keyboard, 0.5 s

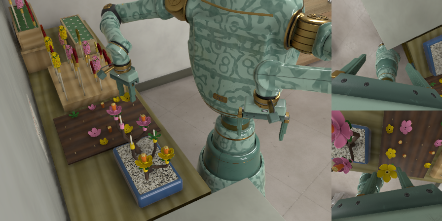R -191 746 1021, 1 100 0, -74 1 67, 52. L 246 688 719, 1 100 0, -97 1 24, 110. Base. Camera 949, -4 63 78, 100 6 0

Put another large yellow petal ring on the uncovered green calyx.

R> d63 r44 s88 q6 x3
